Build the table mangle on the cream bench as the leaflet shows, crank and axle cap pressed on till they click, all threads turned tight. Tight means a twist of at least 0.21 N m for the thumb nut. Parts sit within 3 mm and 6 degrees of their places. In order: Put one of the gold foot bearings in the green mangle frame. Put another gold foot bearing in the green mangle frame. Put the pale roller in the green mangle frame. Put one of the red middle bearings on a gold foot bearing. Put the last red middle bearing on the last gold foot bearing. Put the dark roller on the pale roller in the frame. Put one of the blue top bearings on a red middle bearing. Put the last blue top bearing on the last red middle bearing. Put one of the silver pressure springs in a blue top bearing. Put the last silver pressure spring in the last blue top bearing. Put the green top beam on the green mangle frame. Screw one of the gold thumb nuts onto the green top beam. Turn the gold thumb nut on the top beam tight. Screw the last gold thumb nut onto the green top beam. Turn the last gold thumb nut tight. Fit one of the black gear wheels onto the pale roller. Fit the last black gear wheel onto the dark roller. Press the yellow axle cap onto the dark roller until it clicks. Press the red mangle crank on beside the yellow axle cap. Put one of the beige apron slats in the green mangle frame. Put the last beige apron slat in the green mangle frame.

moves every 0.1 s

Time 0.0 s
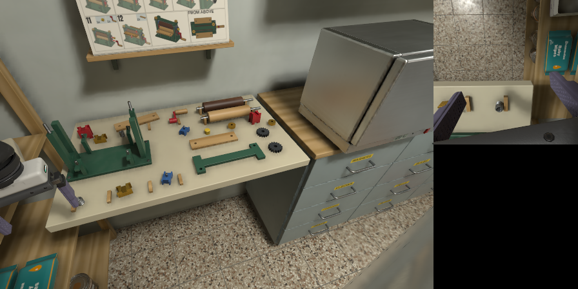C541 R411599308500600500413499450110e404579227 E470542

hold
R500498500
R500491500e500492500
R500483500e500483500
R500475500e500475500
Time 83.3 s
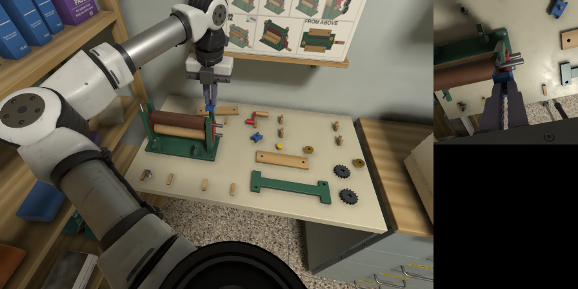C549 R498595372500600499598500481006e439552306 E510550

R498520504
R499510501
hold
hold
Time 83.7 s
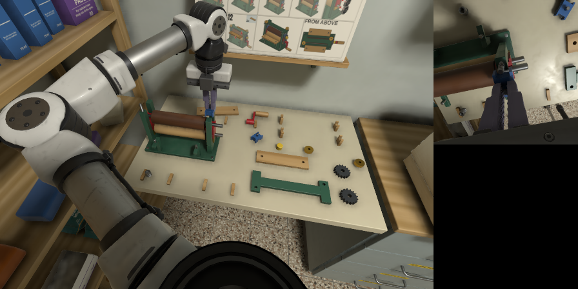C549 R498599373499600499598501481006e438554307 E510550

R500502500500499500500
R500505500
R500506499
R500506499
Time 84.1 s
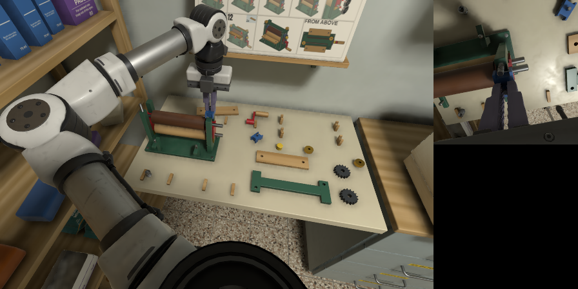C549 R498601373499600499598501482006e438555307 E510550

hold
hold
hold
R500505500
R500510500
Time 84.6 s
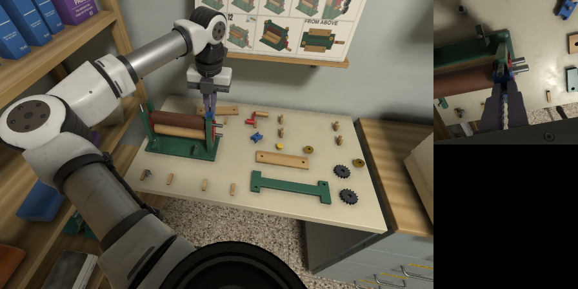C549 R498602373499600499598501482006e438556307 E510550

R500517500
R500520500
R500518501
R500513500500500500510
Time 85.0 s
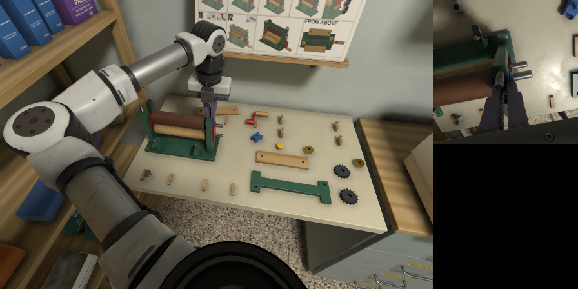C549 R497609373499600499598501482006e437559307 E510550

R500506500500501500507
hold
hold
hold
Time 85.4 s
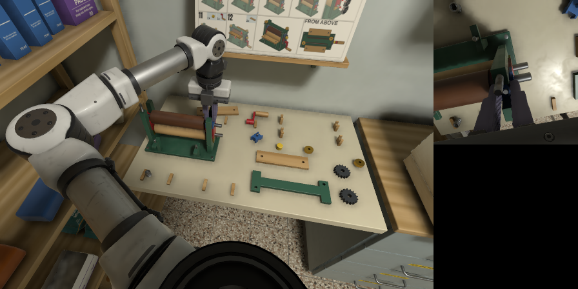C549 R497611373499600499598501481013e437560307 E510550

hold
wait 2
R502488500500500500504
R507479499500502500500
R525480497501506499500
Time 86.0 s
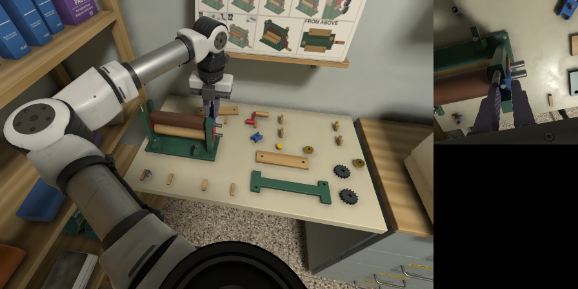C549 R499605373499600499598500479017e438558307 E510550

R542494495502510498500e514503516
R549514499502512498500e518511521
R544531504503513498500e518518521
R537536509503516498500
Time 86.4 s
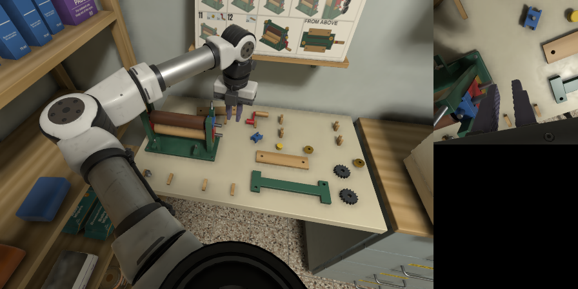C549 R517612373502600503593499463017e444561314 E510550

R532531513504518497500
R530527515505519497500
R530527515506520497500
R530527515506520497500
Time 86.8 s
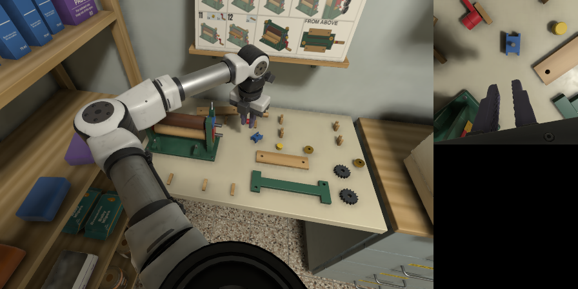C549 R530623378508599508579499439017e451568321 E510550

R529528515505520497500
R525527513504516497500
R519526510503512498500
R511516506502506499500
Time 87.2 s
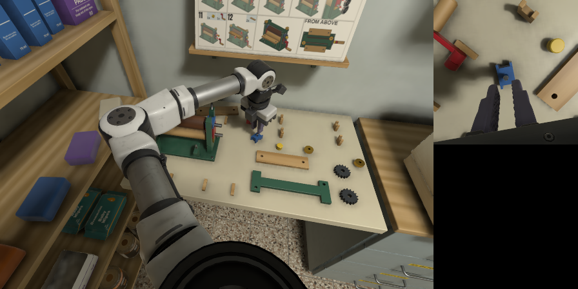C549 R539634383513599510565500424017e457575325 E510550

R504506502
hold
hold
hold
R501508501
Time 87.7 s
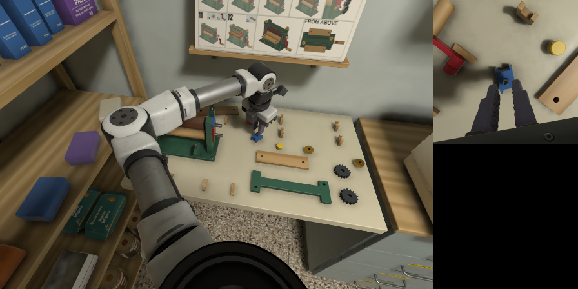C549 R540635383513599511564500424017e458576325 E510550

R502515502
R502519502
R502515502
R501509501
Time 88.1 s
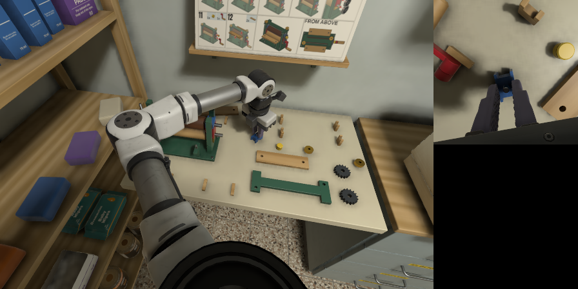C549 R540641384513599510565500424017e459579326 E510550

hold
hold
R500500499500500500482
hold
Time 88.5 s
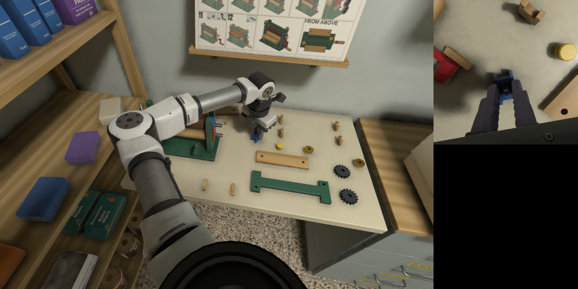C549 R540642384513599511564500424017e459579326 E510550

R500500500
hold
hold
hold
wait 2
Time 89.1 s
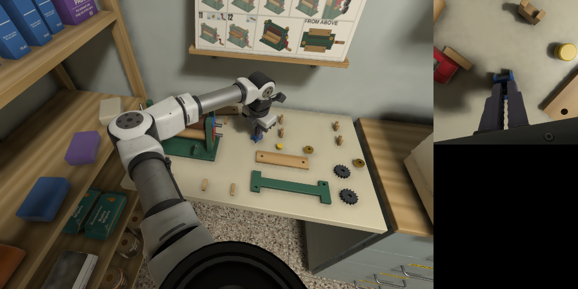C549 R540642384513599510564500424006e459579326 E510550

R499486499
R496472496500499500500
R486461487500498500500
R476459477500496500500
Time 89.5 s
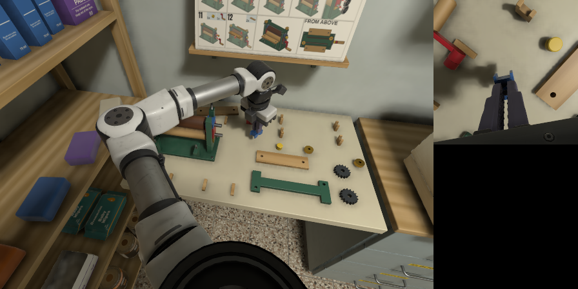C549 R537631381512599511566500425006e456575324 E510550

R470458470500495500500e467482476
R468459468499495500500
R468460468499495500500
R466460469499494501500
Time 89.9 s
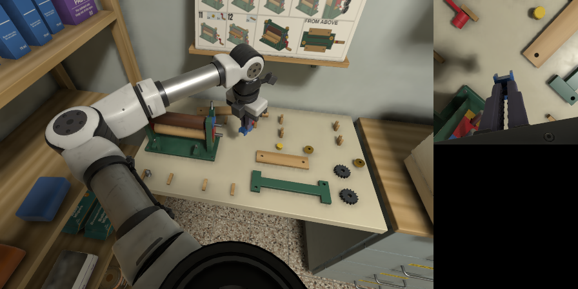C549 R524614368512599512571500430006e443567314 E510550

R463460473499493501500
R459460480499492500500
R455463490499490500500
R451466498499489500500
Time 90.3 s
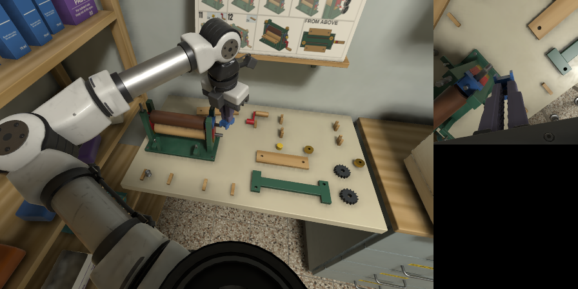C549 R507599362510599513579500439006e432559301 E510550

R449470508500487500500
R448473516500487500500
R448476521500487500500
R448478524500487500500
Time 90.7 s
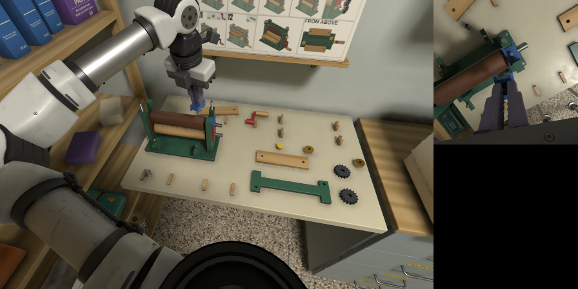C549 R487588368508599514589499454006e428555292 E510550

R448478525501486501500
R448478525500486501500
R448479525500486501500
R448483525501487500500
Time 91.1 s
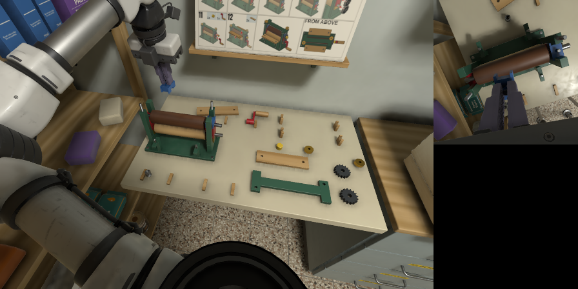C549 R466579378505599515596500472006e428550291 E510550

R449498520501489500500
R452515514501492500500e495512498
R462533507500496501500
R474542502
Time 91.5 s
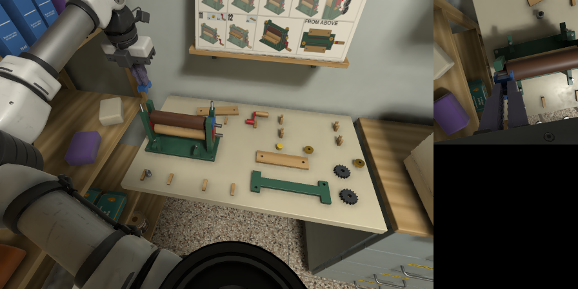C549 R449587384503599516598500481006e427554290 E510550

R487542500
R495535500
R499522500
hold
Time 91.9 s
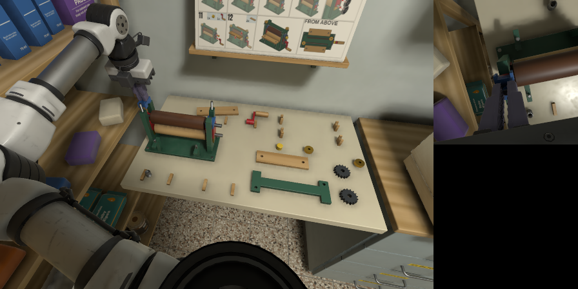C549 R446599384503599516598500481006e424561288 E510550

hold
hold
hold
R500502500
R500505500
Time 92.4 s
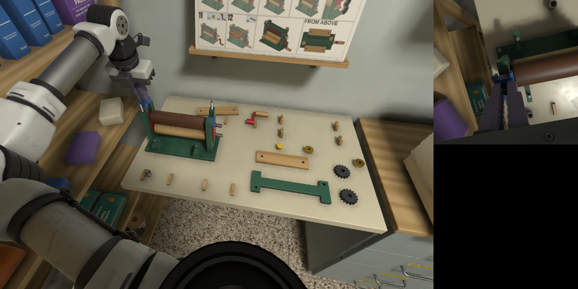C549 R446600384503599516598500481006e424561288 E510550

R500506500
R500505500
R500503500
hold
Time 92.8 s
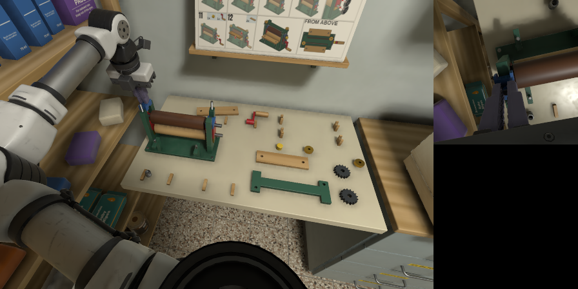C549 R446601384503599516598500481006e424562288 E510550

hold
hold
R500505500
R499510500
R499517500
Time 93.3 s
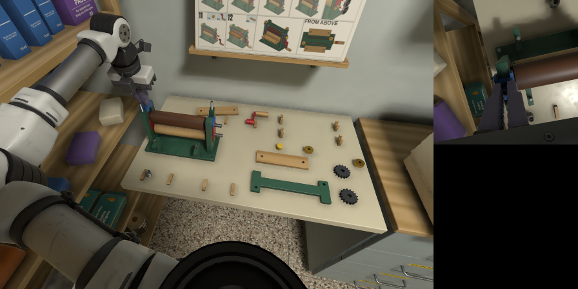C549 R446604384503599516598500481006e424563288 E510550

R499520500
R500518500
R500512500500500500510
R500507499500500500507
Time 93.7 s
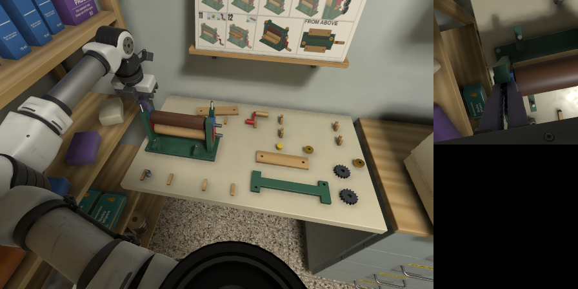C549 R446610384503599516598500481006e423567287 E510550

hold
R500500500
hold
hold
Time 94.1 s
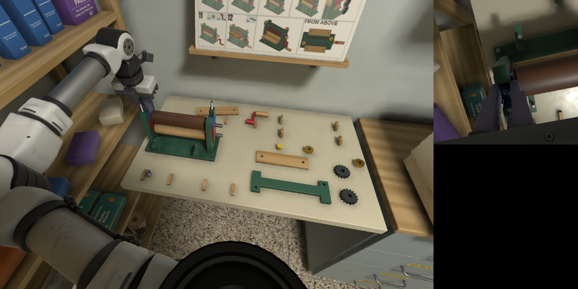C549 R446611384503599516598500481013e423567287 E510550

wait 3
R500491500500500500516
R499481498
R496470487
R494468473
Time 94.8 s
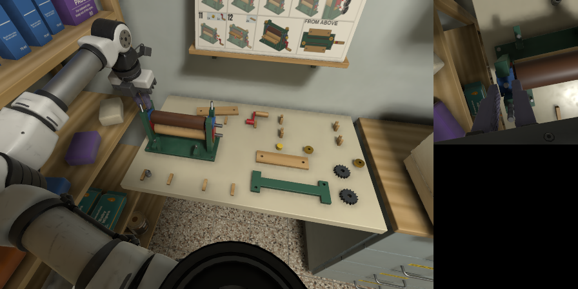C549 R446604382503599516598500481024e423564286 E510550

R498481458498500500500
R505501449496500500500
R507523449495500501500e487513463
R506537455494500501500
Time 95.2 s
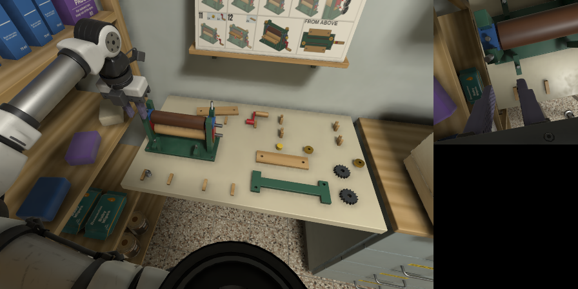C549 R446602364502599513598501481029e418563272 E510550

R503549463493500501500
R501553469493500501500
R500555472493500501500
R500553474494500500500
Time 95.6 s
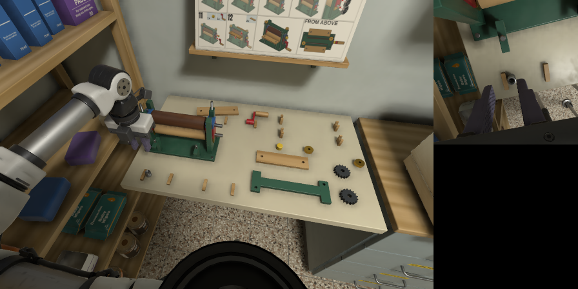C549 R447623350500600504598501481029e415572263 E510550

R500545481495500500500
R500533488
R500518495
hold
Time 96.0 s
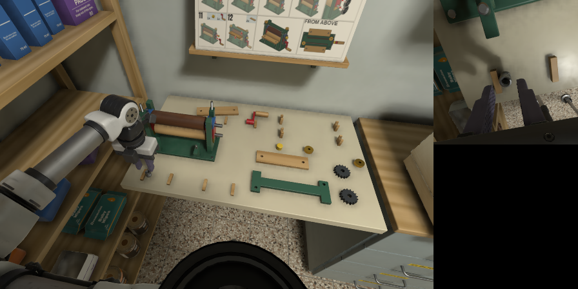C549 R447637344500600499598500481029e415578260 E510550

hold
hold
hold
R500508500
R500515500
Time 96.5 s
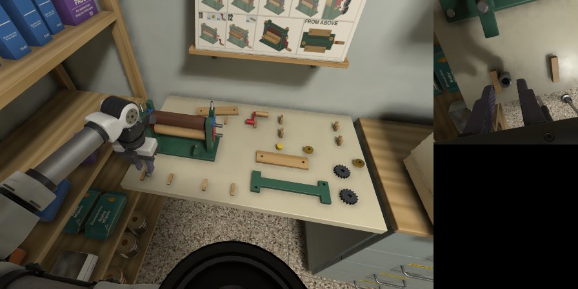C549 R446638344500600499598500481029e415578260 E510550

R500518500
R500515500
R500509500
hold
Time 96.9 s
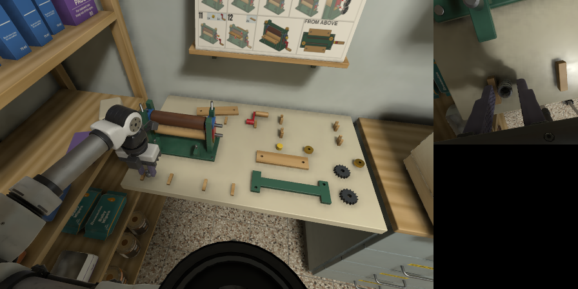C549 R447644344500600499598500481029e415581260 E510550

hold
R500500500500500500470
hold
hold
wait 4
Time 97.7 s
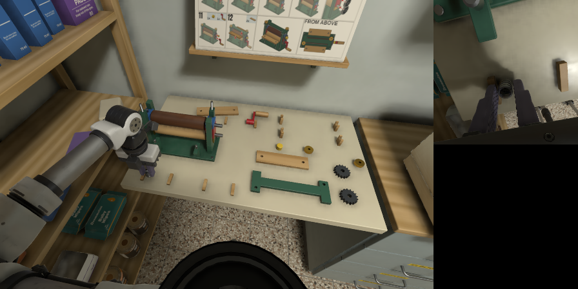C549 R446644344500600499598500481018e415581260 E510550

hold
hold
hold
R501486501e500496502
R505472503e500490505
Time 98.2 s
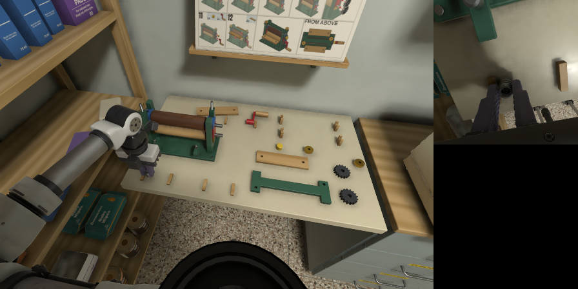C549 R447643344500600499598500481017e415581260 E510550

R518463510
R531462517
R540462523
R542462524
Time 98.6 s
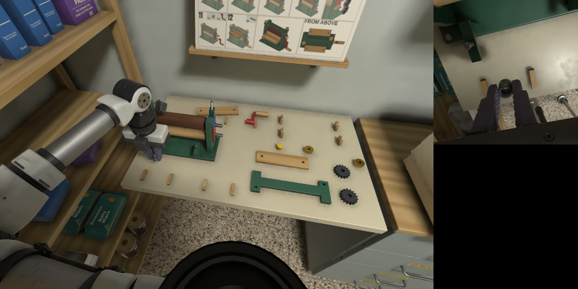C549 R457627350500600499598500481017e417573269 E510550

R542463524
R542463524
R542464524
R542464524
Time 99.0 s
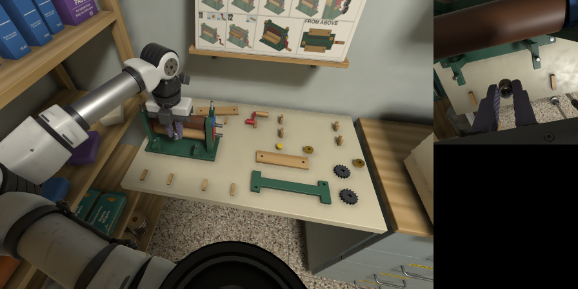C549 R474612360500600499598500481017e423565286 E510550

R542464524
R542465523
R541474523
R538486521
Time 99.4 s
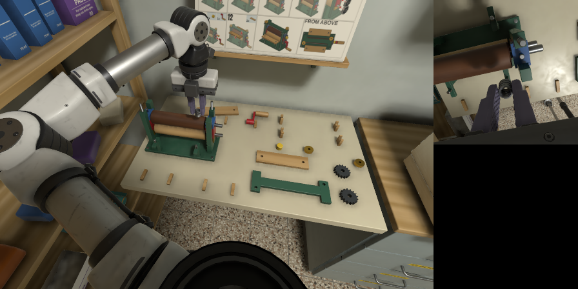C549 R491599369500600499598500481017e433556301 E510550

R525507515
R512522507
R502521502
R500509500
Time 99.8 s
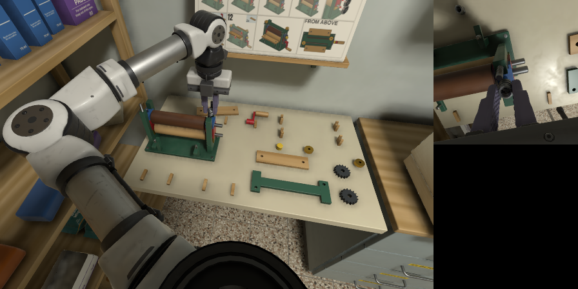C549 R498604373500600499598500481017e437558307 E510550

hold
hold
hold
R500504500
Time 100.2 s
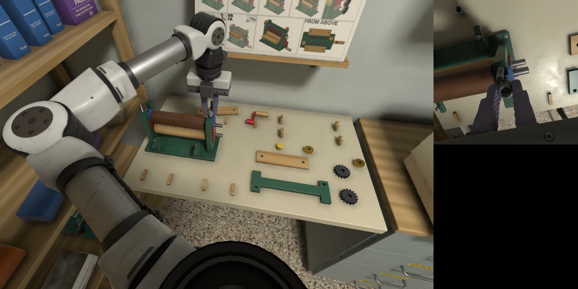C549 R498604373500600499598500481017e437558307 E510550

R500508499
R500512499
R500512500
hold
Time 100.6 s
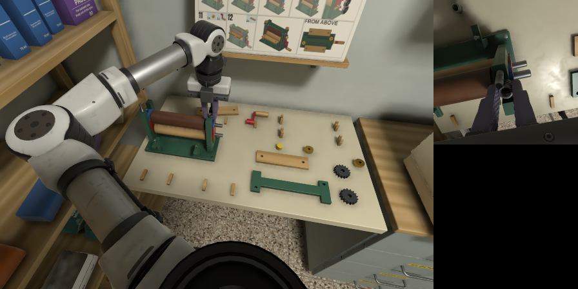C549 R498609373500600499598500481017e437560307 E510550

R500503500
hold
hold
R500500500500500501510
R500500500500500501507
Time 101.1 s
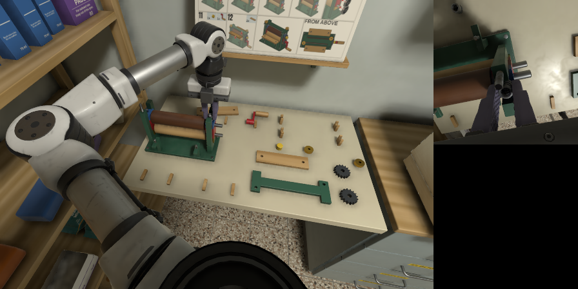C549 R498609373499600499598501481017e437560307 E510550

hold
hold
hold
hold
R499494500500500499504
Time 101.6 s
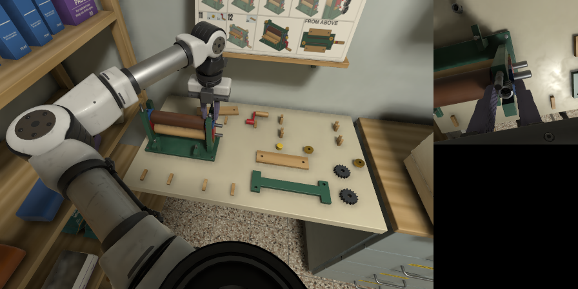C549 R498609373499600499598501481024e437560307 E510550

R499482499e499496498
R492469496
R482458492e494474485
R469465498e493469481
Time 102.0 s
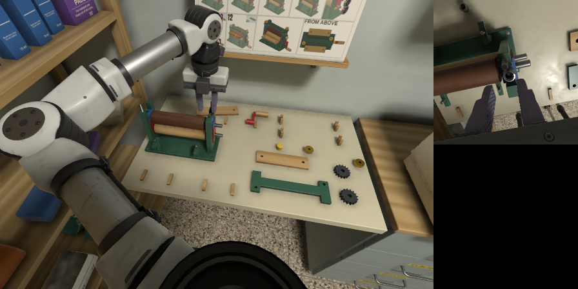C549 R494598371500600500598500481028e435555304 E510550

R459483514
R453503529
R452512535
R453516536501500500500
